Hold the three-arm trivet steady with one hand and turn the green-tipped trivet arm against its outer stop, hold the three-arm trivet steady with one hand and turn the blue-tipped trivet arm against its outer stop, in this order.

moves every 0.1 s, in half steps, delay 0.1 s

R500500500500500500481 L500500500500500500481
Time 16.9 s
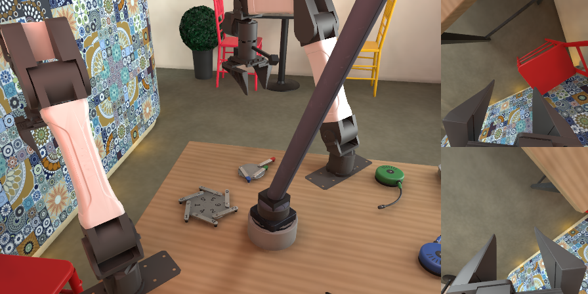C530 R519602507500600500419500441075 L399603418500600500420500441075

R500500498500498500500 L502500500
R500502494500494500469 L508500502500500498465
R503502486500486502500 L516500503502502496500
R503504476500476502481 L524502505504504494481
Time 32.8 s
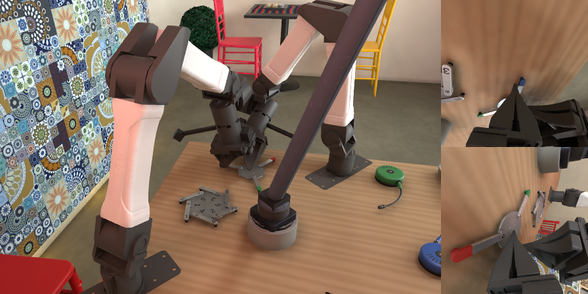C530 R510629437450556434478418447000 L495627440522596514523480595000

R500498502504496502500 L479434475500500500540
R502488502504498502500 L469426463500500500530
R504476506504498500519 L464428454500500500534
R511456518504498500500 L466438457
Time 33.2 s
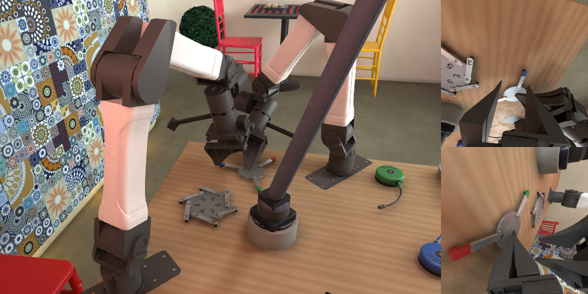C530 R510627437450555433479417448000 L491616436522596515523480595049

R521436531502498500540 L473448465
R532428543502500500530 L483462477
R540428548502500500535 L490472488
R536436542 L496484494
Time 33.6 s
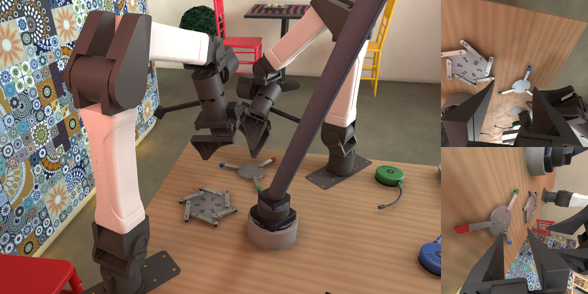C530 R513616442450556434480418446049 L486606429522596515523480595075

R529446533500500500500
R517462521
R510474512
hold
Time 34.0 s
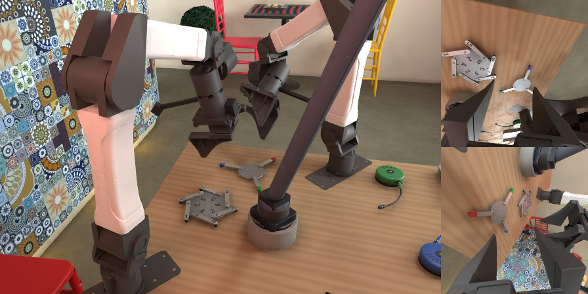C530 R518605449450556434480418446074 L485604429522596515523480595075

hold
hold
hold
hold
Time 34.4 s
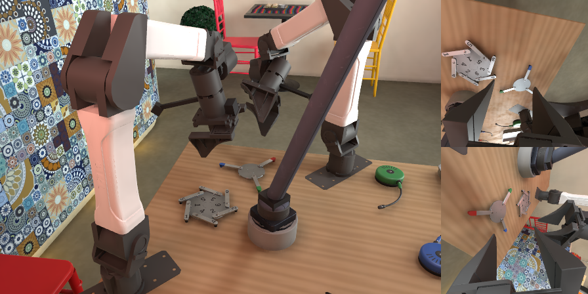C530 R519604449450556434480418446074 L485604429522596515523480595075

hold
hold
hold
hold
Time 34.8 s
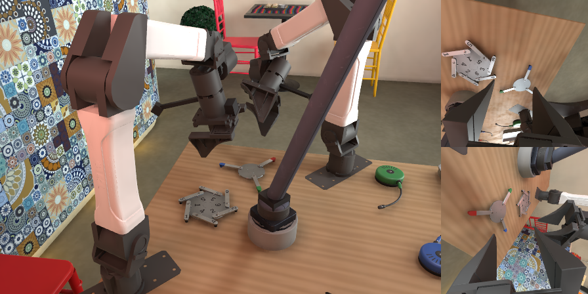C530 R519604449450556434480418446074 L485604429522596515523480595075

hold
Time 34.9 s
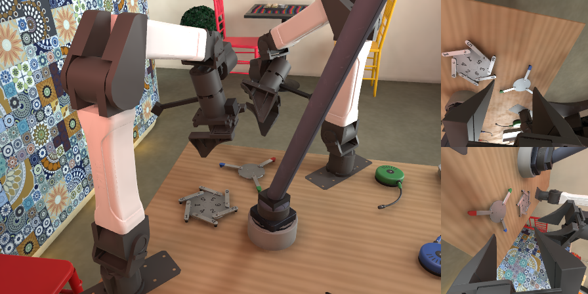C530 R519604449450556434480418446074 L485604429522596515523480595075

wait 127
L502498498
done
